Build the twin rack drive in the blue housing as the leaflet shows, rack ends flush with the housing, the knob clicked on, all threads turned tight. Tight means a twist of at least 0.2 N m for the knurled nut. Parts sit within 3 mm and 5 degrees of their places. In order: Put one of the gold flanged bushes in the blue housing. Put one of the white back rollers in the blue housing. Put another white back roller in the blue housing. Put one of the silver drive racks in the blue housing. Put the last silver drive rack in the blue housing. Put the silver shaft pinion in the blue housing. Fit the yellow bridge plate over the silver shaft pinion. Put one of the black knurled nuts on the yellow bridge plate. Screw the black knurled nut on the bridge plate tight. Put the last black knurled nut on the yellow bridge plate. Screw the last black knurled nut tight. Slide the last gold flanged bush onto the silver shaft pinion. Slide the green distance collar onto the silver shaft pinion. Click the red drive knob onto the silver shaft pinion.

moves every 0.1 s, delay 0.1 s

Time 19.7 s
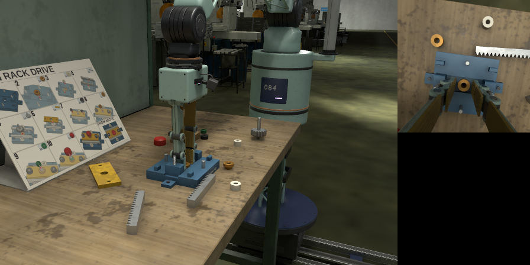C517 R492588479500600500458500409040e534434565

hold
R500493500
R500483501
R502469503500501500503
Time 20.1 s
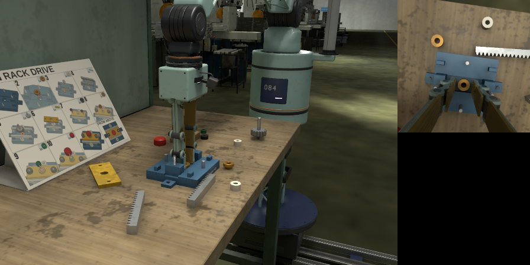C517 R492586479500600500458500409040e534434565

R506462509500502500500
R517466523500503500500
R528477539501504499500
R534489547501505499500
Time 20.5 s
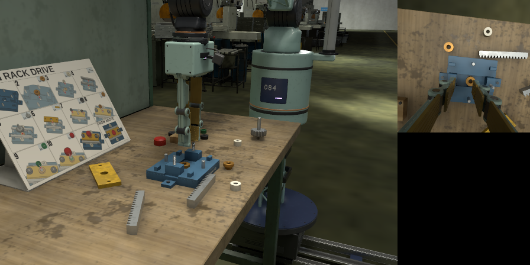C517 R497572486499600499455499411043e537419571

R535497549501506499500
R535503550502505499500
R535507549503505499500
R535509548503505499500
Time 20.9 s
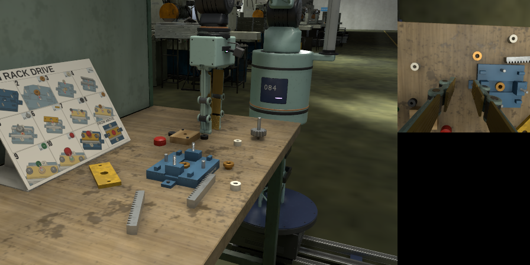C517 R512571507499600497449497414043e545400580

R535510549503505498500
R534512548503505498500
R532514545502505498500
R527517536502505499500
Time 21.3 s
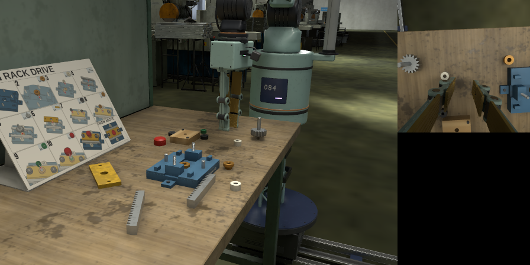C517 R527576527499600498442498419043e551391585

R518519525502505499500
R509518512
R502513504502502499500
R500507500
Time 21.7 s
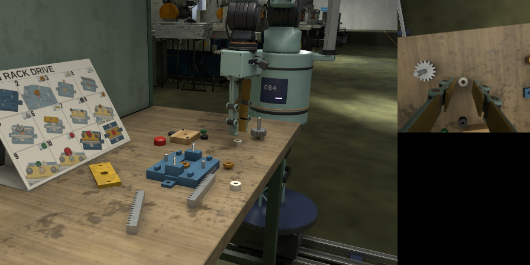C517 R533583537499600499437498422043e553391584

hold
R500500500501500499500
hold
hold
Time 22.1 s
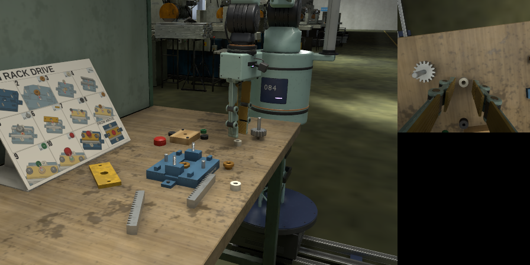C517 R533584536500600500437500423043e552393583

R500505500
R500510500
R500514500
R500514500
